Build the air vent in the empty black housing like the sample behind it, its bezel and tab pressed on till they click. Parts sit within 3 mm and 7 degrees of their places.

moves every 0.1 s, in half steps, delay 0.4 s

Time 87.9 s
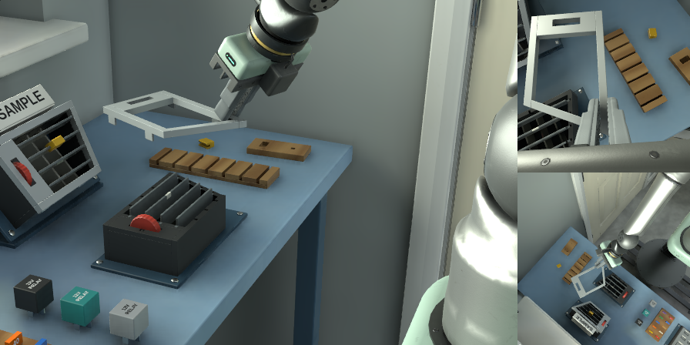C524 R491589496458582539568500574008e572478441

R491500489499460502500e580592553
R488502490499460502500e562592550
R488504492500462500500e545588545
R488504492500462500500
R485504493500462500500
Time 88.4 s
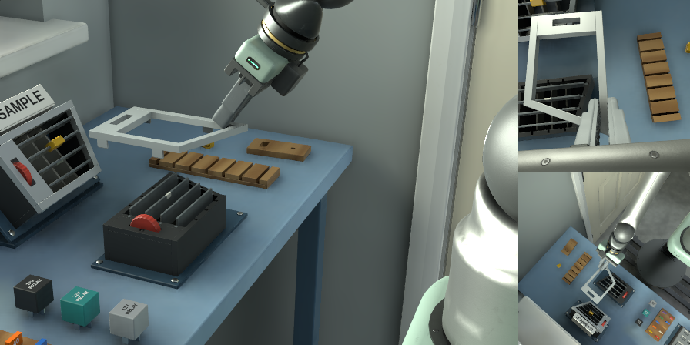C524 R489589492447582519534500594008e595497454

R485504495500462500500
R482504497500462500500
R484504497500462500500
R482504497500462500500
R484506497500464500500
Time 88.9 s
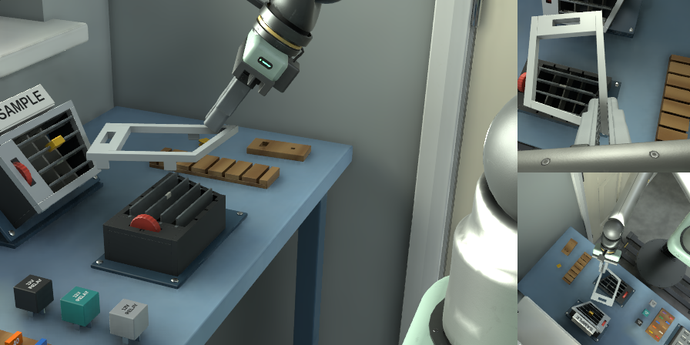C524 R486590490444583501501500600008e602516463

R484506497500464500500
R482504499500462500500
R482504499500462500500
R482504497500462500500
R484504497500464500500
